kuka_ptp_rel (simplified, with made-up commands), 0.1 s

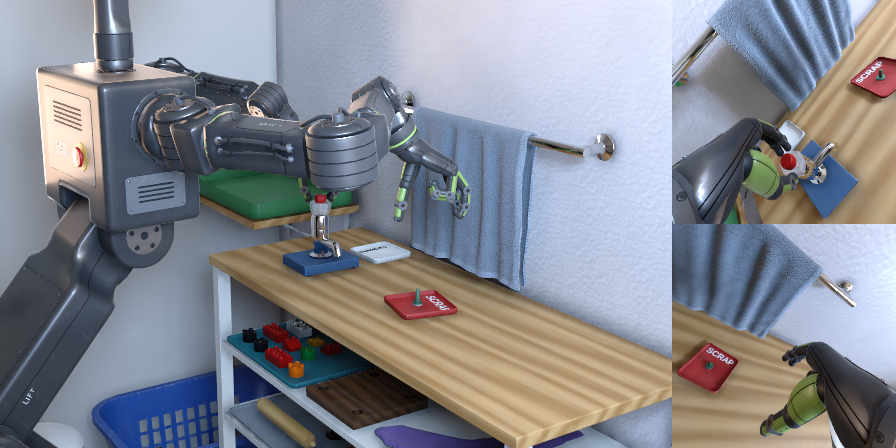R joints 107 82 -100 129 -117 79 -112, 419 -351 223, -1 1 -100, 94 -33 -1, 93, tips 15 -7 124, 24 101 125, 7 101 126, -10 40 66, -22 39 60. L joints 87 38 -91 113 54 -68 60, 486 67 156, 0 1 -100, -93 38 0, 32, tips 15 -23 124, 24 -71 125, 7 -70 125, -10 -40 66, -21 -39 60. Torso joints 373. Base. Camera -692 -1605 681, 57 78 -28, 81 -59 0

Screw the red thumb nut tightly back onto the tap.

R: PTP_REL {A1 0.04, A2 0.00, A3 0.00, A4 0.06, A5 0.00, A6 0.05, A7 0.04}
R: GRIP(92.1)
L: PTP_REL {A1 -0.10, A2 0.15, A3 0.09, A4 0.37, A5 -0.33, A6 -0.24, A7 0.81}
L: GRIP(32.2)
